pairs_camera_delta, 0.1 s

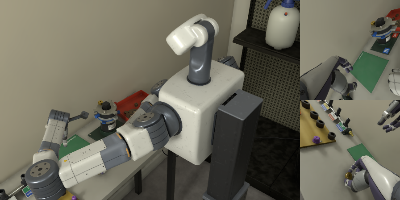R -226 313 1591, 1 80 60, -97 -15 21, 8, tips 15 31 124, 15 64 125, 7 44 67, -9 40 60, -21 39 54. L -363 167 1512, 1 79 61, 43 55 -72, 38, tips 15 -20 124, 24 -73 125, 6 -73 125, -10 -40 66, -22 -39 59. Base. Camera 1227, -1 -80 -61

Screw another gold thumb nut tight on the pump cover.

R: position x=-1 y=-10 z=-7 grip=-8 thumb thumb_x=+2 thumb_y=+16 thumb_z=-5 index index_x=+3 index_y=-16 index_z=-5 middle middle_x=+0 middle_y=+0 middle_z=-3 ring ring_x=+0 ring_y=+0 ring_z=-1 little little_x=+0 little_y=+0 little_z=-1 | L: position x=+0 y=+0 z=+0 grip=-1 thumb thumb_x=+0 thumb_y=+0 thumb_z=+0 index index_x=+0 index_y=-1 index_z=+0 middle middle_x=+0 middle_y=-1 middle_z=+0 ring ring_x=+0 ring_y=+0 ring_z=+0 little little_x=+0 little_y=+0 little_z=+0 | base forward=+0 left=+0 turn_left=+0.0
